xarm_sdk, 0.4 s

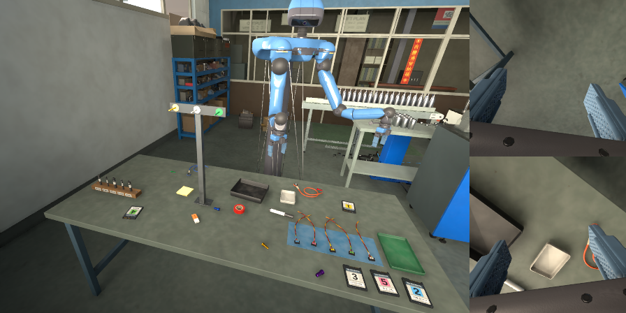R 351 -402 224, 0 0 -100, 4 100 0, 94. L 577 341 233, 0 0 -100, 0 100 0, 94. Base. Camera 1320 -1291 802, -77 46 -43, 50 86 3
right.set_servo_cartesian([351.0, -402.3, 223.6, -179.9, -0.1, 177.9])
right.set_gripper_position(850)
left.set_servo_cartesian([577.3, 341.4, 232.5, 179.9, 0.0, 180.0])
left.set_gripper_position(850)
base.move(0.0, 0.0, 0.0)

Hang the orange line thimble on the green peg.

right.set_servo_cartesian([404.6, -344.5, 184.2, -180.2, 0.1, 168.5])
right.set_gripper_position(463)
left.set_servo_cartesian([578.3, 342.8, 231.4, 180.0, 0.0, 180.0])
base.move(0.3, 0.5, 0.0)
